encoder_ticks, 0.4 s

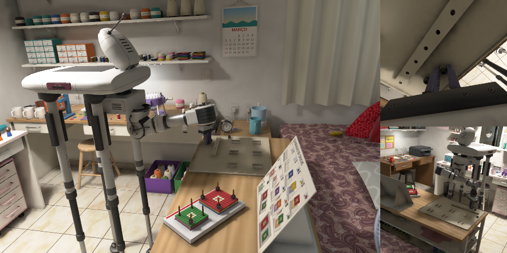R joints 5 104 -97 117 99 -78 141, 507 348 21, 0 0 -100, -51 -86 0, 19. Torso joints 554. Base. Camera 923 -1232 723, -30 89 -34, 95 30 -5
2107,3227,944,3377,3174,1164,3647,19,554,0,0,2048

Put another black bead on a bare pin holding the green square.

2221,3265,1003,3455,3219,1148,3614,14,555,0,0,2048
